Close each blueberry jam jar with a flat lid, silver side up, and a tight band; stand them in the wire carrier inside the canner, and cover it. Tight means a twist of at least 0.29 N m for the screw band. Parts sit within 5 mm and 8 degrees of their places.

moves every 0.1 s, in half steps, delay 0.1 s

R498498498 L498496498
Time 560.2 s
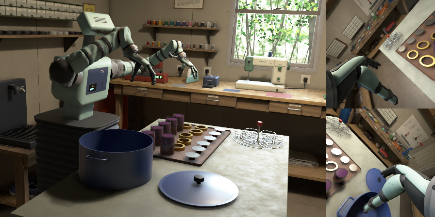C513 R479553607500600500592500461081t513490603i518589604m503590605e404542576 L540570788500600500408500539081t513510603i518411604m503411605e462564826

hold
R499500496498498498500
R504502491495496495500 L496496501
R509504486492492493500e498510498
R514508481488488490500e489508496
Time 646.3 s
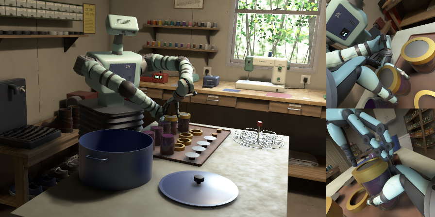C513 R516631703576534445441500419057t513502605i520571605m505573606e453580705 L515612704500600501578500437081t513510603i520411604m505411605e527548754

L496496501498462502500
hold
hold
hold
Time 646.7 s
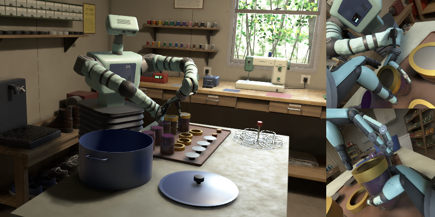C513 R516631703576534445441500419057t513502605i520571605m505573606e453580704 L515612704499600501591501458081t513510603i520411604m505411605e534550761

hold
L497506503t500496501i500505501m500505500
L497514505i500505501
L497514503t500496501i500505501m500505500
L497510503500500498500t500493500i500501499m500505500
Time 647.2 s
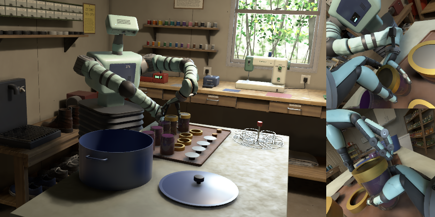C513 R516631703576534445441500419057t513502605i520571605m505573606e453580704 L514614704499600501590501457080t513508604i520417606m505414605e534551761

L498506502t500494500i500495498m500505500
Lt500495500m500505500
Lt500502500m500505500
Lm500501500
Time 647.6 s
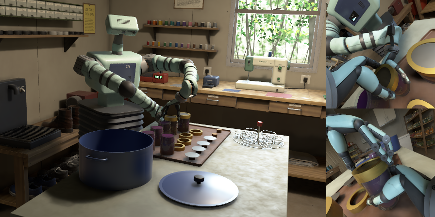C513 R516631703576534445441500419057t513502605i520571605m505573606e453580705 L514615704499600501590501457072t513503604i520416606m505420605e534552761

Lt500487501i500502501m500504500
Rt502520501i498486499 L498498500500504500500t501475500i500507501m500510499
L498498500500528500500t501468498i499512502m500514499
L496498501500556498500m500515499
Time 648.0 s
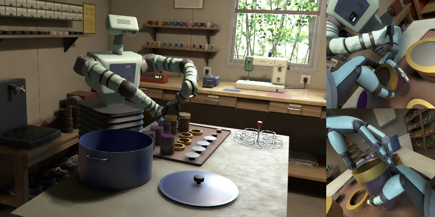C513 R516631703576534445441500419058t513502605i520571605m505573606e453580704 L515616704499600501588501453068t513499605i520418606m505420605e534552760

L495498503500580498500i500510501m500517498
L495500503500600500500
L494498501500608500500t501472497
L497498503500608498500t501471497
